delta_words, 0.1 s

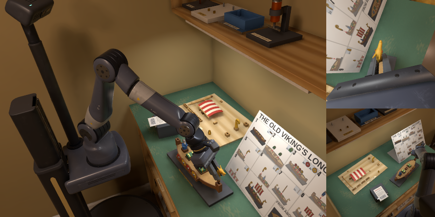R 111 761 664, 41 87 -28, -57 0 -82, 13. Base. Camera 891, -7 56 83, 99 12 0

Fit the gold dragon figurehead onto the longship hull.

R right 1 down 3 away 1 cw 1 tipleft 1 close 13 B500500500
